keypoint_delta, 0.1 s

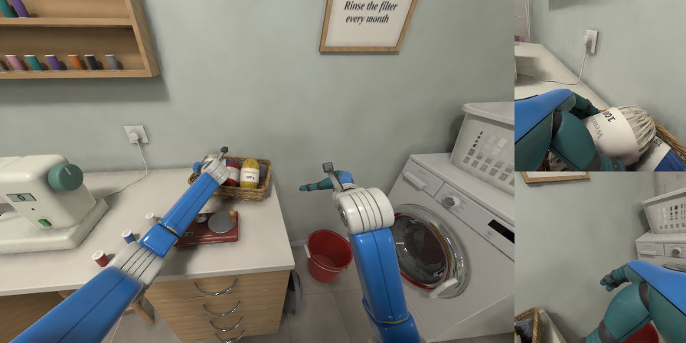R 181 331 429, -46 53 71, 84 0 55, 96, tips 15 -12 123, 21 106 124, 4 106 125. L -207 448 668, 14 62 77, 98 0 -19, 58, tips 15 -7 124, 21 -79 125, 4 -79 126. Base. Head 0 34. Camera 1342, 0 57 82, 100 0 0

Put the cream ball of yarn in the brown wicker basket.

R500501501t500500500i500500500m500500500 L500512498496500501505500500t500498501i500496501m501495500 B500500500
